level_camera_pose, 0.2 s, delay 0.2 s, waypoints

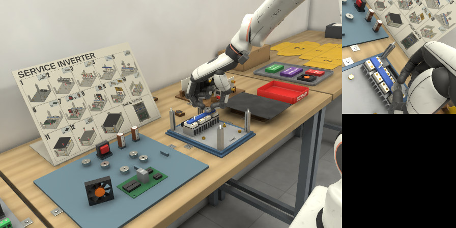R 87 452 995, -3 100 1, -95 -3 32, 5, tips 23 46 155, 25 84 157, 9 61 100, -14 57 90, -30 56 81. Base. Camera 512, -3 42 91, 100 7 0
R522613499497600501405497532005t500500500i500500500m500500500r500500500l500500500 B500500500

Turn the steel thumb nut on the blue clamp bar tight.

R522613499498600502426497567000t505527486i506474484m500500493r500501493l500502495 B500499500
